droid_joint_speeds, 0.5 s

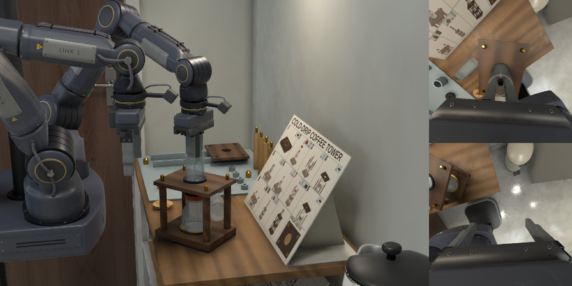R joints -2 -22 -10 119 -24 80 7, 241 -336 293, 0 0 -100, -20 -98 0, 110. L joints -43 48 6 78 -19 71 12, 408 -122 221, 0 2 -100, -70 -71 -1, 17. Torso joints 506. Base. Camera 172 -1631 712, 18 94 -28, 98 -19 -1

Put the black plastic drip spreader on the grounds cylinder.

[0.00, 0.00, 0.00, 0.00, 0.00, 0.00, 0.00, 0.00, -0.01, -0.08, 0.01, -0.08, 0.02, 0.16, -0.03, 0.80, 0.000, 0.000, 0.000, 0.000]
